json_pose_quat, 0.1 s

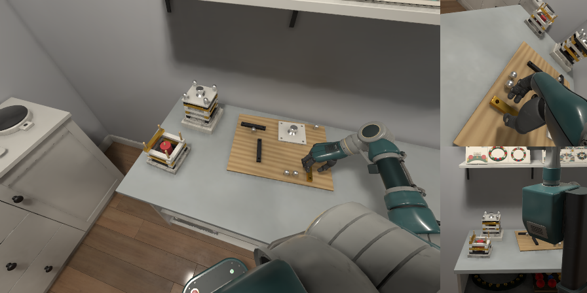R 267 -514 54, -2 0 -100, 58 81 -1, 28, tips 15 25 124, 24 68 125, 6 68 125, -10 40 66, -21 39 60. Base. Head -26 54. Camera 116 -39 673, 53 -26 -81, -44 -90 0
{"arm": {"position": [0.267, -0.514, 0.054], "rotation": [0.008, -0.305, -0.952, 0.004], "gripper": 0.028, "thumb": [0.015, 0.025, 0.124], "index": [0.024, 0.068, 0.125], "middle": [0.006, 0.068, 0.125], "ring": [-0.010, 0.040, 0.066], "little": [-0.021, 0.039, 0.060]}, "base": [0.000, 0.000, 0.000], "head": [-0.459, 0.936]}

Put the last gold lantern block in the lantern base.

{"arm": {"position": [0.272, -0.510, 0.033], "rotation": [0.008, -0.301, -0.954, 0.003], "middle": [0.005, 0.068, 0.125], "ring": [-0.010, 0.041, 0.067]}}
